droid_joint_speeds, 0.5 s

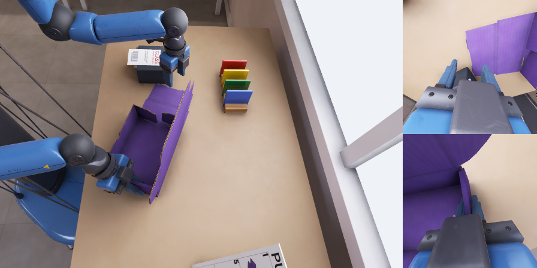R joints -23 -15 104 -19 -60 37, 440 -131 28, 55 -8 -83, -14 -99 0, 13. L joints 7 7 95 0 -102 -37, 472 265 66, 0 -1 -100, -49 -87 1, 58. Torso joints 773. Base. Camera 586 -327 769, 1 48 -88, 99 13 8

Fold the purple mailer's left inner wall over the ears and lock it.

[0.00, 0.00, 0.00, 0.00, 0.00, 0.00, 1.00, 0.17, 0.07, -0.29, 0.00, 0.21, 0.45, 0.39, 0.000, 0.000, 0.000, 0.000]
